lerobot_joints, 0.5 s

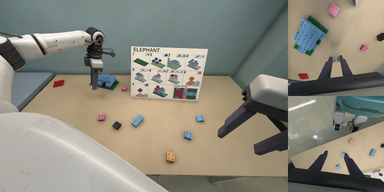R joints 108 37 -83 118 -69 99 -97, 350 -120 233, 0 0 -100, 0 100 0, 70. L joints 99 69 -104 81 -91 104 -18, 396 524 103, -31 16 -94, -48 -88 1, 30. Torso joints 293. Base. Head 30 47. Camera 139 40 503, 60 34 -73, 50 -87 0
{"right_j1.pos": 107.5, "right_j2.pos": 36.9, "right_j3.pos": -82.6, "right_j4.pos": 117.8, "right_j5.pos": -69.1, "right_j6.pos": 98.8, "right_j7.pos": -96.5, "right_grip.pos": 55, "left_j1.pos": 99.0, "left_j2.pos": 69.0, "left_j3.pos": -104.4, "left_j4.pos": 81.1, "left_j5.pos": -91.4, "left_j6.pos": 103.9, "left_j7.pos": -17.9, "left_grip.pos": 24, "t1.pos": 293.4, "forward.pos": 0.0, "left.pos": 0.0, "turn_left.pos": 0.0, "pan.pos": 30.0, "tilt.pos": 46.6}

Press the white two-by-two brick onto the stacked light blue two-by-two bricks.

{"right_j1.pos": 107.3, "right_j2.pos": 37.0, "right_j3.pos": -82.8, "right_j4.pos": 117.9, "right_j5.pos": -69.3, "right_j6.pos": 98.6, "right_j7.pos": -96.5, "right_grip.pos": 55, "left_j1.pos": 98.6, "left_j2.pos": 62.1, "left_j3.pos": -106.8, "left_j4.pos": 63.0, "left_j5.pos": -99.9, "left_j6.pos": 93.0, "left_j7.pos": -63.1, "left_grip.pos": 0, "t1.pos": 295.5, "forward.pos": 0.1, "left.pos": 0.0, "turn_left.pos": 0.0, "pan.pos": 30.0, "tilt.pos": 46.6}
